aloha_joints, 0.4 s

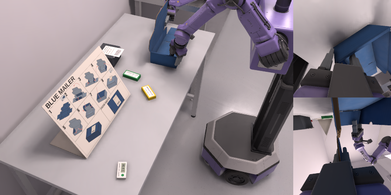R joints 87 33 56 47 58 -101 89, 619 -156 139, -4 100 -1, -99 -4 -9, 7. L joints 141 -13 15 104 27 -25 52, 510 60 55, 19 -20 -96, 67 -69 27, 52. Torso joints 696. Base. Camera 326 1332 1060, 18 -67 -72, -97 -26 0
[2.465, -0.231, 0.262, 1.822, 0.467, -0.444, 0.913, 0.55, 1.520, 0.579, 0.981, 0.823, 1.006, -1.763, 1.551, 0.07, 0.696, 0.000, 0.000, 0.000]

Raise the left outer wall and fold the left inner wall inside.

[2.340, -0.226, 0.279, 1.613, 0.215, -0.733, 0.967, 0.52, 1.552, 0.616, 0.957, 0.912, 0.984, -1.663, 1.491, 0.00, 0.695, 0.000, 0.000, 0.000]
